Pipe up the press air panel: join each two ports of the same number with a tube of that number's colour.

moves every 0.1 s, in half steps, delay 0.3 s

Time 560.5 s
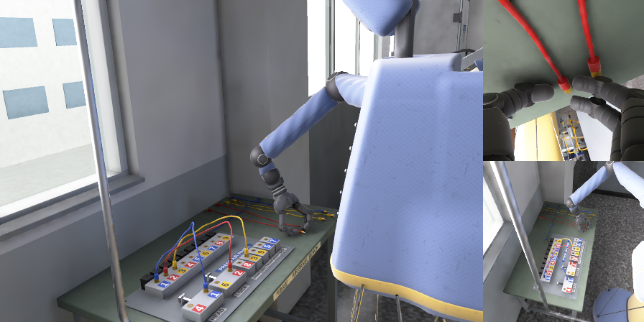C516 R553694652544584468584475549022t500476658i515521660m485520660e599549672

Rt500504501i500495500m500496500
Rt500505500
Rt500505500i500495500m500496500
Rt500504500i500495500m500496500
Rt500504500i500495500m500496500
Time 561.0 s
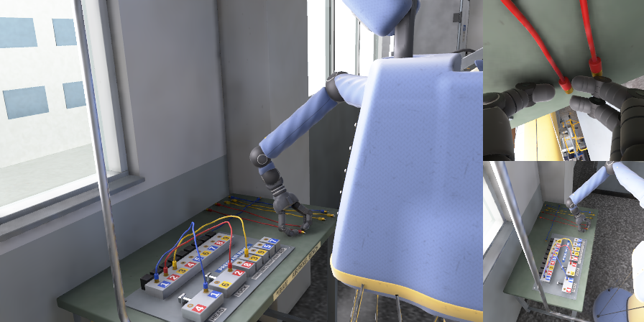C516 R553694652543584468584475549016t500479659i515518660m485518660e599549672

Rt500504500i500495500m500496500
R503502497t500504500m500496500
Rt500499500i500501501m500496501
Rm500496501
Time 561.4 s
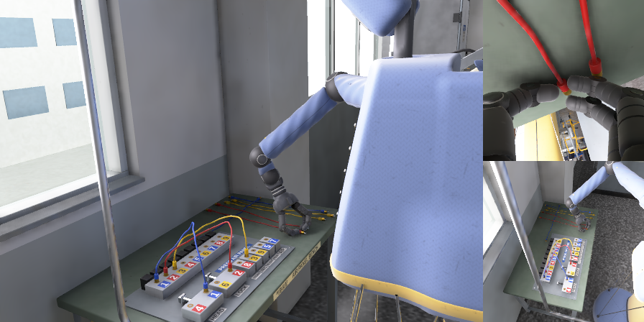C516 R553694652544584469584475548007t500484658i515513659m485513660e599549672

Rt500500499i500500501m500501500
Rt500509496i500493498m500496497
Rt500517490i500487493m500489492
Rt500522486i500482490m500484490
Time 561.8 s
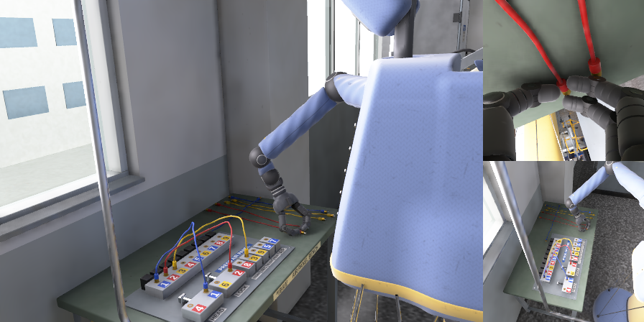C516 R553694652544584469584474548005t500484658i515513659m485509660e598549672

Ri500481489m500489494
Rt500519487i500479489m500491496
hold
hold
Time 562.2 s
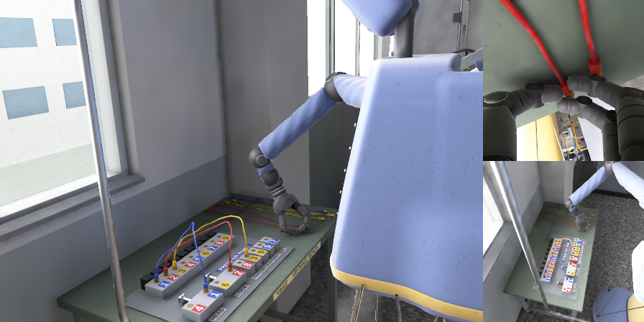C516 R553695652545584469583474548000t500489657i515514659m485501654e598549672

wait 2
Rt500514491i500483492m500494496
Rt500505497i500494498m500498499
Rt500499500i500500501m500501500
Rt500498500i500502500m500502500
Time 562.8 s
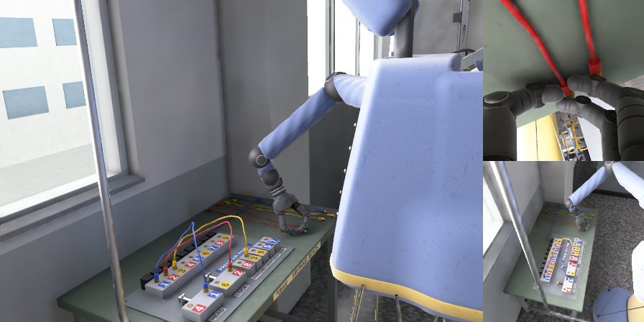C516 R553694652545584469583473548000t500489657i515514659m485500655e598549672

Rt500497500i500503500m500504500
Rt500497499i500505500m500505500
Rt500490501i500510501m500515502
Rt500489502i500511501m500515503
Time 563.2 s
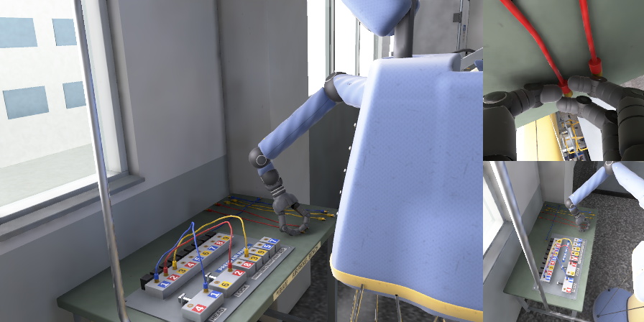C516 R553695652545584469583474548000t500487657i515515659m485502655e598549672

Rt500488503i500508501m500513504
Rt500490503i500499501
Rt500492503i500495501
Rt500493503i500495500
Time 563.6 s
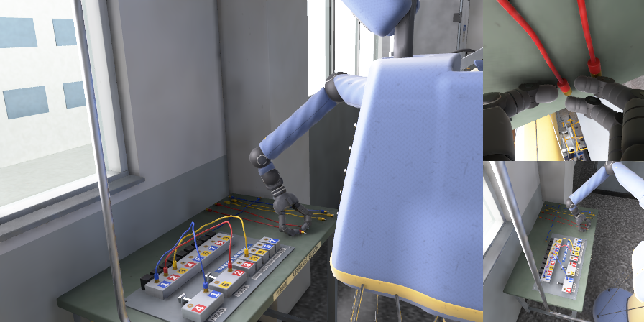C516 R554694652544584469584474548019t500479657i515526660m485517658e598549672

hold
Rt500494503
Ri500499500
Rt500495504
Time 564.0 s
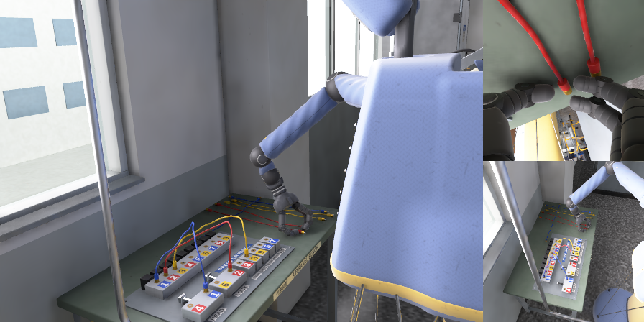C516 R553694652543584468584475548022t500476657i515521660m485520660e599549672

R501500496m500501500
R501498496
Rt500496503
hold
R503502495t500497503
R503504495
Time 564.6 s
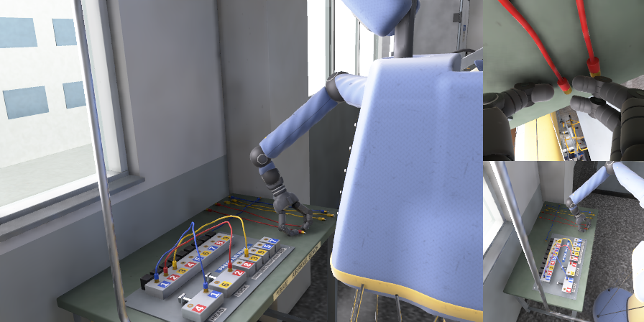C516 R553694652544584468584475548022t500476659i515521660m485520660e599549672

R503506495t500497503
Rt500497503
Rt500497503
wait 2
R503502497
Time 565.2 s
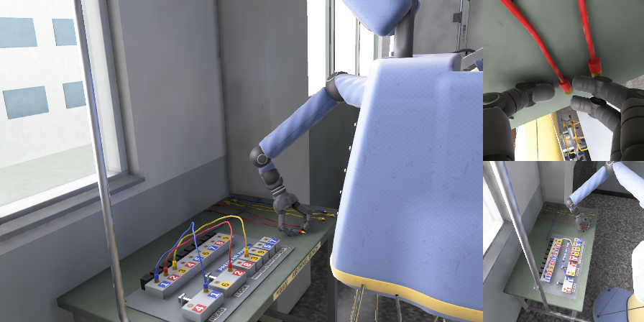C516 R553694652543584468584475548021t500477659i515521660m485521660e599549672

R503498495
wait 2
R501502496
R501504496t500498501
hold
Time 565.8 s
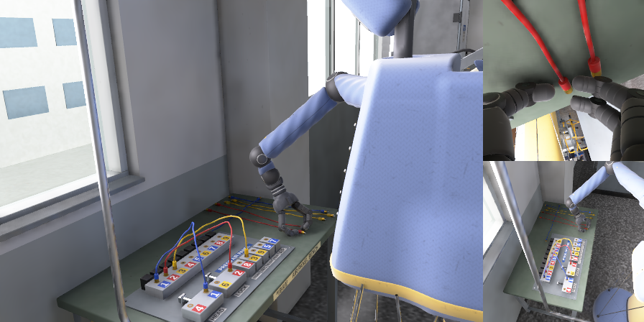C516 R553694652544584468584474548021t500477659i515521660m485521660e599549672

R503504495
hold
hold
Rt500504500i500495500m500495500
Rt500505500
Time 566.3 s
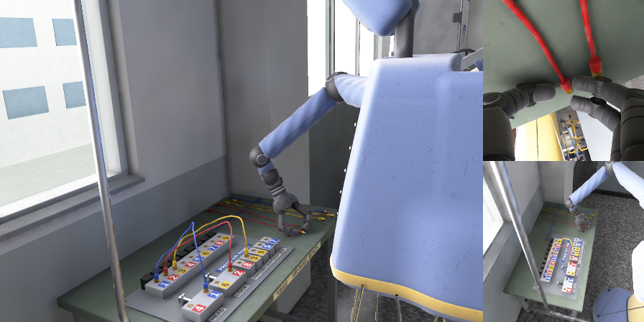C516 R553694652544584468584475548020t500478659i515521660m485521660e599549672

Ri500495500
Rt500504500i500495500m500495500
Rt500503500i500495500m500495500
Rt500503500i500495500m500495500
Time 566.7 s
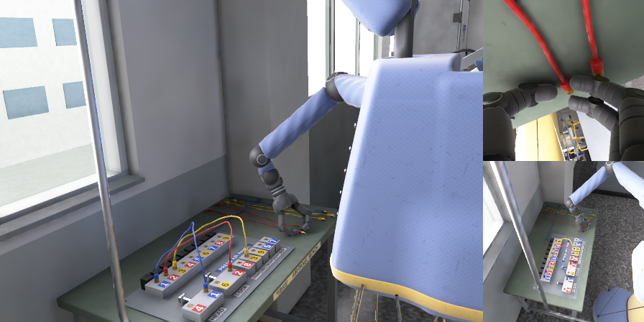C516 R553694651543584468584475548012t500482658i515516660m485516660e598549672

Rt500504500i500495500m500495500
Rt500499500i500500501m500495500
Rt500503498i500497499m500498499
Rt500511493i500490495m500493495
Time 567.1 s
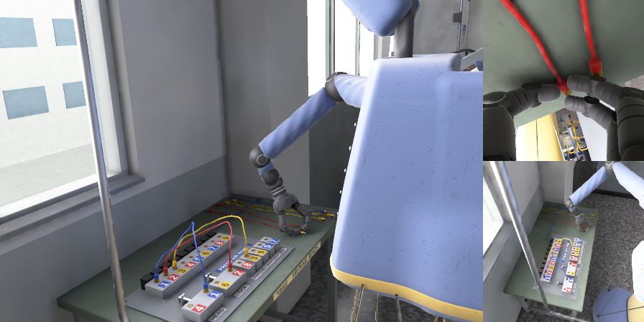C516 R553694652544584469584474548005t500485659i515514660m485511660e598549672

Rt500519487i500484491m500487491
Rt500520486i500481490m500486491
Rt500519487i500479489m500490495
Ri500478489m500491495
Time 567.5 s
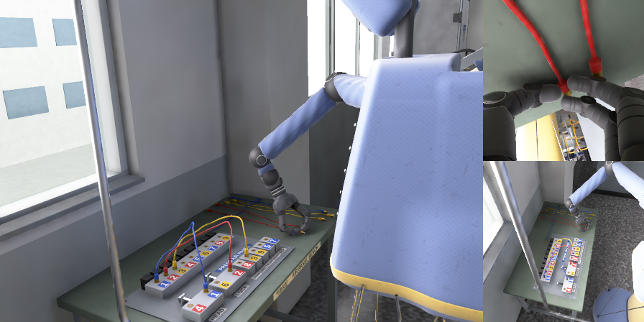C516 R553694652545584469583473548000t500488657i515514659m485503655e598549672

hold
R501500497
hold
Rt500510494i500488495m500496497
Rt500500499i500499500m500499500
Rt500498500i500501500m500502500
Rt500497500i500503500m500503500
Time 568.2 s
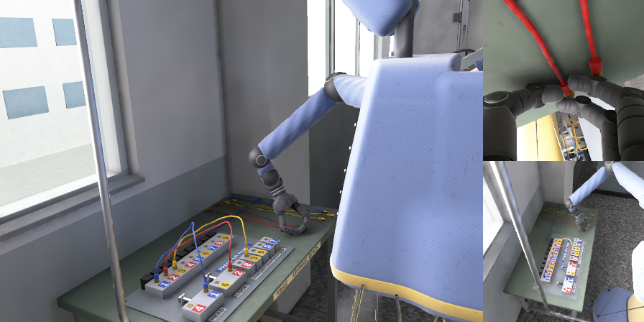C516 R553694652545584469583473548000t500489657i515514659m485500655e598549672

Rt500497500i500504501m500504500
Rt500492501i500509501m500513502
Rt500490501i500511501m500516503
Rt500489502i500510501m500514503
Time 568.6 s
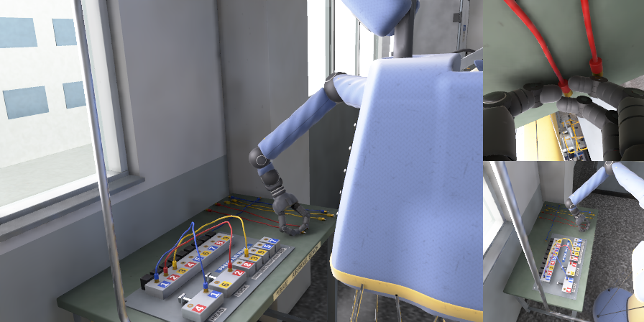C516 R553695652545584469583474548000t500486657i515516659m485503655e598549672

Rt500490502i500501500m500508502
Ri500495500
Rt500493503m500502501
hold
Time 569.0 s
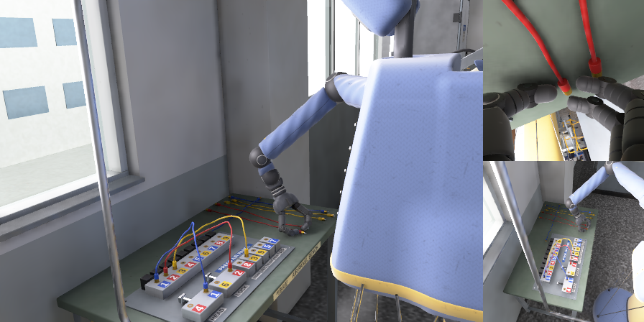C516 R553694652544584469584474548021t500478657i515526660m485518659e598549672

Rt500495504m500501501
hold
hold
R503500495t500496503
